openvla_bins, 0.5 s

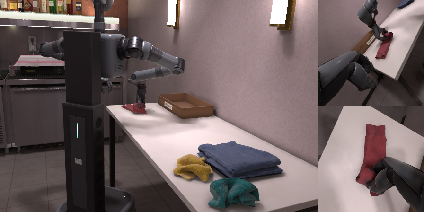R -141 10 2026, 3 88 -47, -9 47 88, 7, tips 17 35 123, 24 58 124, 6 59 123, -13 54 121. L -412 -115 2228, 16 96 23, -98 13 16, 28, tips 17 -25 124, 26 -69 125, 6 -69 124, -15 -69 121. Base. Camera 1367, 4 -97 -25

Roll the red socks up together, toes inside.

126 126 138 68 108 114 0 128 128 128 128 128 128 128 128 128 128 128 128 128 128 128 128 128 128 74 128 128 128 128 128 128 128 128 128 128 128 128 128 128 128
